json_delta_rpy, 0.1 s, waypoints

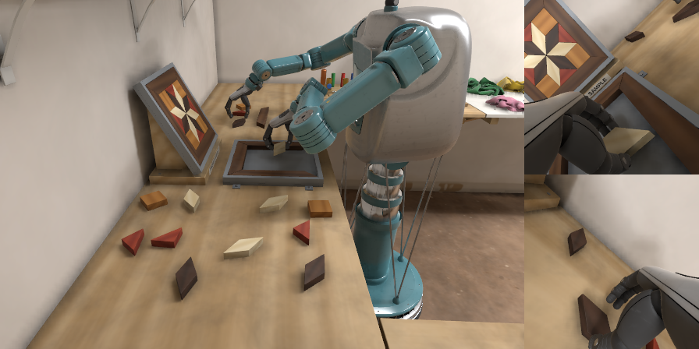R 572 -336 45, 0 0 -100, 99 -11 0, 52, tips 15 13 124, 21 80 125, 4 80 126. L 386 14 51, -1 -1 -100, -100 0 1, 36, tips 15 -22 124, 22 -73 125, 4 -74 125. Base. Camera 390 1122 519, 5 -88 -47, -100 -5 0

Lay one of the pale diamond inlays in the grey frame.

{"right": {"position": {"x": 0.0, "y": -0.6, "z": 0.3}, "thumb": {"thumb_x": 0.2, "thumb_y": -0.2, "thumb_z": 0.7}, "index": {"index_x": 0.0, "index_y": -0.7, "index_z": 0.1}, "middle": {"middle_x": 0.4, "middle_y": -0.7, "middle_z": -0.4}}, "left": {"position": {"x": 0.1, "y": 0.9, "z": -11.6}, "rotation": {"roll": 0.5, "pitch": -0.5, "yaw": 0.0}, "grip": 0.23, "thumb": {"thumb_x": 0.8, "thumb_y": -11.7, "thumb_z": -3.1}, "index": {"index_x": -0.3, "index_y": 8.1, "index_z": -1.7}, "middle": {"middle_x": 0.1, "middle_y": 3.7, "middle_z": -0.8}}, "base": {"forward": -0.6, "left": -0.2, "turn_left": 0.0}}
